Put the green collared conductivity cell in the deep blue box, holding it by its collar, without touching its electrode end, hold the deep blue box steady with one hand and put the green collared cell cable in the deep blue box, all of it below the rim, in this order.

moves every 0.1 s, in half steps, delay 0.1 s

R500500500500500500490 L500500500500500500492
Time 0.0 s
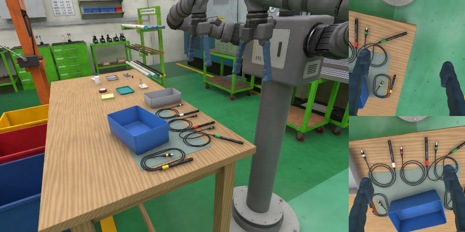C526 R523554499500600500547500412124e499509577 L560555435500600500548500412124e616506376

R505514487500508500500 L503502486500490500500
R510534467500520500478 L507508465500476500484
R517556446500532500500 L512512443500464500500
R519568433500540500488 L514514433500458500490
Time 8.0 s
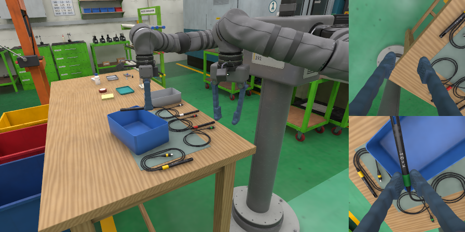C526 R467585448498600492490508599012e503535528 L532578403500600500416500554040e607535375

R456506524496546500500 L459518535499456502500e458506521
R454506524496546500500 L461516532499458502500e460506520
R454506524494546499500 L473510522500470500500
R454506524495546502500
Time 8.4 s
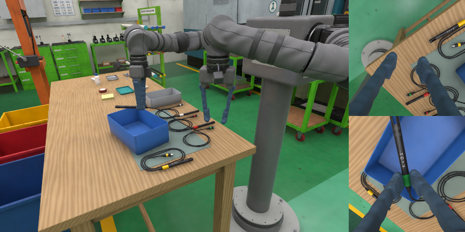C526 R458586453496599490521511597012e502535531 L524581409500600500404500527036e599536379

R456506524495546502500
R459508524496542500500e495498513
R472506515496530500500e495494509
R485502508
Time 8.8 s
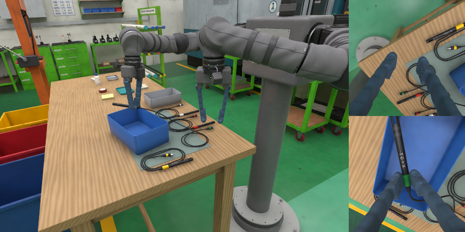C526 R451587457493599488546513588012e501535534 L523582410500600500403500523036e599536380

hold
hold
hold
R500530500
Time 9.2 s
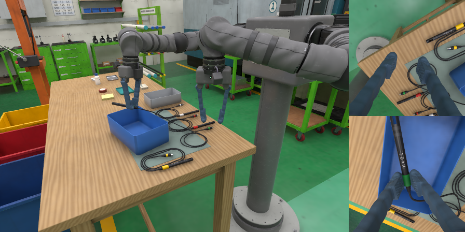C526 R450587458492599488549515586012e501535534 L524582410500600500403500523036e599536380

R500564500
R500600500
R499614497500502500500
R501614498
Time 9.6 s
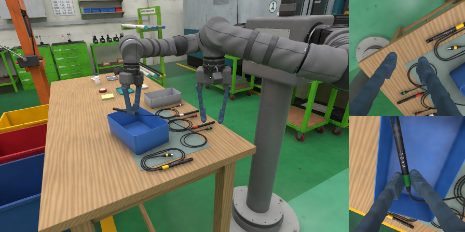C526 R450599458493599488549514586012e501542534 L524582410500600500403500524036e599536380

R501602498
R500580500
R500558500
R500542500
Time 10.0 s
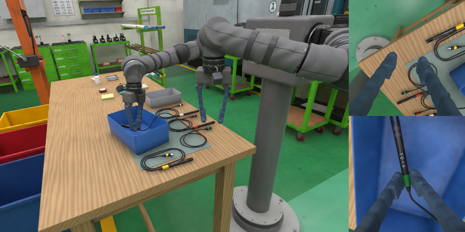C526 R450615458493599488550514585012e503551533 L524582410500600500403500524036e599536380

R501534498500500500514
R501522498
R500512500
hold
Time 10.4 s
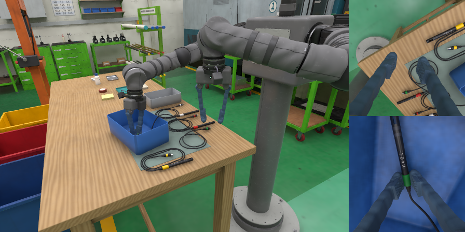C526 R450621457493599488550514585012e504553532 L524582410500600500403500524036e599536380

hold
hold
hold
hold
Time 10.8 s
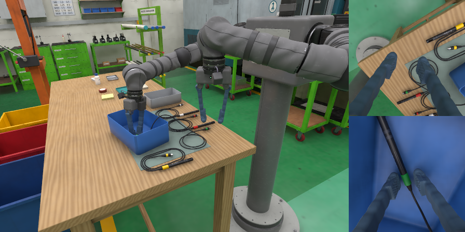C526 R450620457493599488550514585025e504552532 L524582410500600500403500524036e599536380

hold
R499474502500500500507 L498518517500504500500
R501442503498500499509 L497536537500508500497
R501410507495504493500 L496552552500512500500
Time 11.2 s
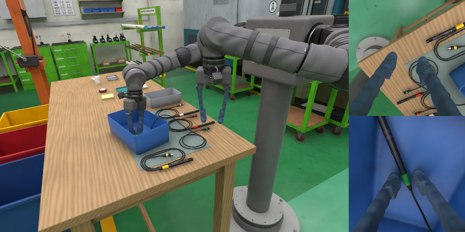C526 R450619457493599488550514585026e503551533 L523583412500600500403500525036e598538380

R503398515491510482500 L497556557500514500500
R504398522487514473500 L496558559500514500500
R508404529484518469500 L496558561500514500496
R509418539482518466500 L496560561500514500500
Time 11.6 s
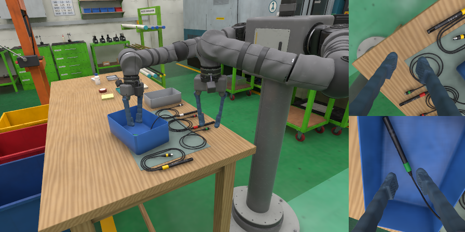C526 R450602460502598482556514582034e500543538 L523593421500600500405500532032e594544383

R508432549482520466500 L496558561500514500500
R507452565481520463500 L496560559500514500500
R510470577481520463500e486522583 L496556559502514501500
R510488589481520463500 L497554555502514501500
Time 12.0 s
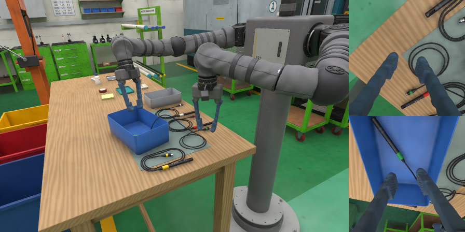C526 R452590469518594470568510573034e497542549 L522603432500600500408501540032e590550387

R511496591480520465500 L498548548502512501497
R510500589483518468500 L497532532500508500500
R510502577485514472500
R506502550491508482500
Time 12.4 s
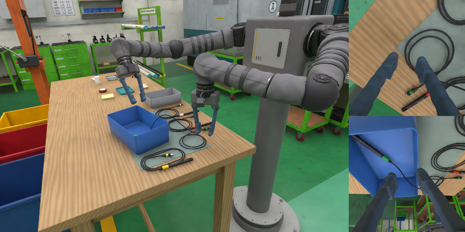C526 R454590484532584457577503563034e497548566 L522610439500600500411500546030e588554390

R503502524496504491500
hold
hold
hold
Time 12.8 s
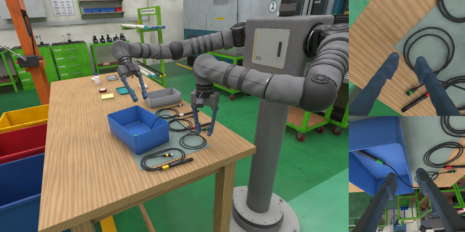C526 R454590489535581453579501561034e497549569 L522611439500600500411500546029e588554390

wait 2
R500522500500500500492 L501524498500498500497e504506497
R500542500500500500490 L503548499500494500500e507516499
R501554498 L503558499
R501550498 L502552501500496500500
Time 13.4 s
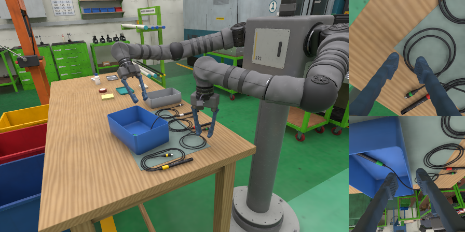C526 R454594489536581454579500561026e498552568 L522615439501600500410500545029e589556390

R500544500 L500542500
R500538500 L500536500499498502500
R500524500500500500500 L500522500
R500512500
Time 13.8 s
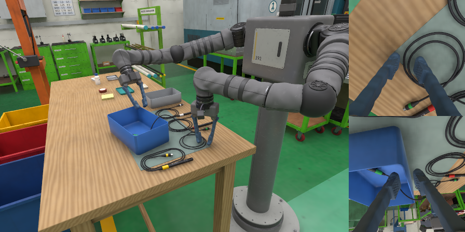C526 R454601489536581453579500561024e499555568 L522622439500600500410500543026e590560391

hold
R500502500500500500476 L502508501501500498490
R500500500 L502508501501500498490
L502508501500500500490
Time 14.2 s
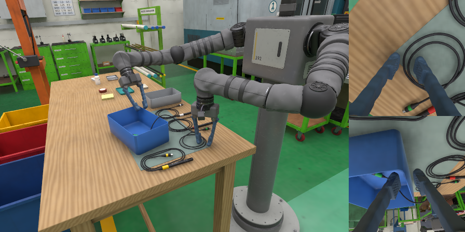C526 R454602489536581454579500561024e499555568 L522622439500600500410500543026e590560391

L502508501500500500500
L503506499500500500491
L503506499501500498491
L503506499501500498492
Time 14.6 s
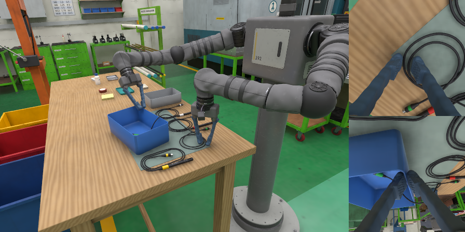C526 R454602489536581453579500561002e499555568 L522622439500600500410500543017e590560391

hold
hold
L500504500500500500495
hold
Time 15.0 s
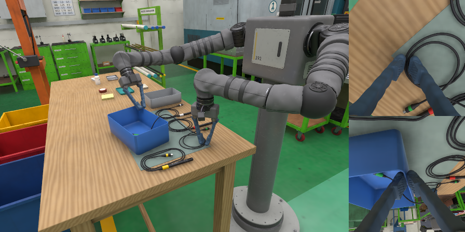C526 R454602489536581453579500561002e499555568 L522623439500600500410500543007e590560391

hold
hold
L500504500
hold
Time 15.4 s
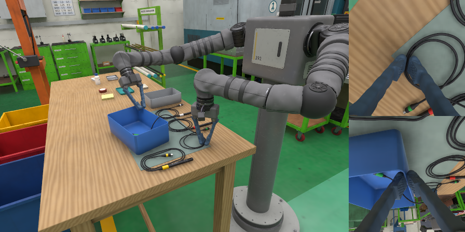C526 R454602489536581453579500561002e499555568 L522623439500600500410500543004e590560391

hold
L500476500
L498450499500502500500
L488422496500512500500
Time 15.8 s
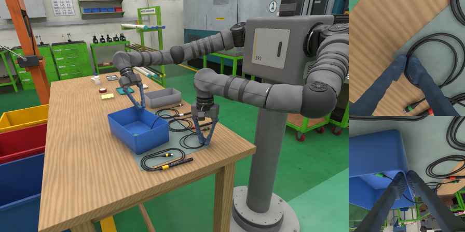C526 R454602489536581454579500561002e499555568 L522620439500600500410500543003e589558391

L481414493500524500500
L472410490500536500500
L466410487500544500500
L462410487500546500500
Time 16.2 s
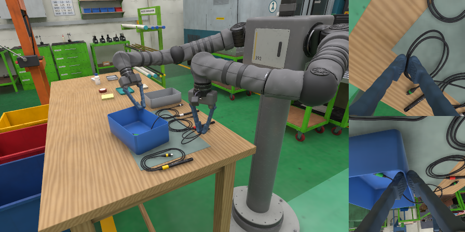C526 R454602489536581454579500561002e499555568 L518605438500600500419500559003e586547390

L462412487500546500500
L466416487500544500500
L470426489500540500500
L479450493500526500500
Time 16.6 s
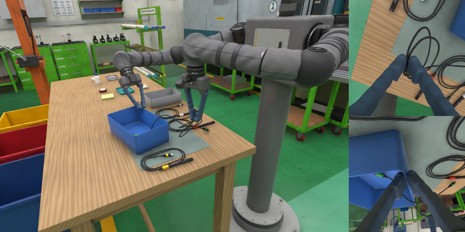C526 R454602489536581453579500561002e499555568 L512590435500600500437500578003e582534392

hold
hold
hold
hold
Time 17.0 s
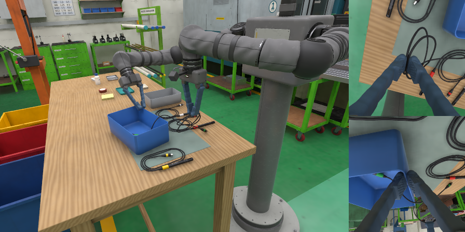C526 R454602489536581453579500561002e499555568 L510587435500600500442500581003e581531393

L482484500498514504500
L463466501495530506500
L447452502491540509500
L443450502490544511500
L441450501490544511500
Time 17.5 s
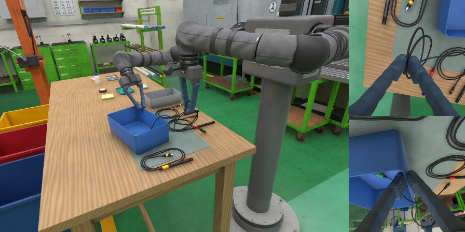C526 R454602489536581453579500561002e499555568 L504582435497600497456502590003e577525397

L441450501490544511500
L440448503490544511500
L443450502490544511500
L441448501490544511500
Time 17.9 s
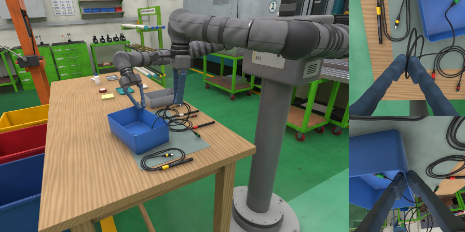C526 R454602489536581454579500561002e499555568 L494573436490599493481505598003e573518403

L442448504490544511500e480474535
L440448503490544511500
L442450504490544511500
L440450503490544511500
